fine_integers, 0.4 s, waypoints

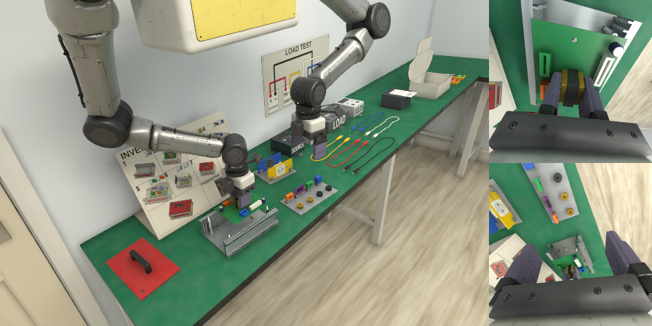R -49 -228 232, 0 0 -100, -96 27 0, 94. L 48 -24 110, 0 1 -100, -100 3 0, 28. Base. Camera -550 444 694, 66 -55 -52, -68 -72 -10
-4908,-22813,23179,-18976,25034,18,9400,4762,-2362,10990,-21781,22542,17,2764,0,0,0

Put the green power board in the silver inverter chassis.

-4900,-22736,23164,-18971,25028,33,9400,4685,-2505,10505,-21518,22796,21,0,4,9,0
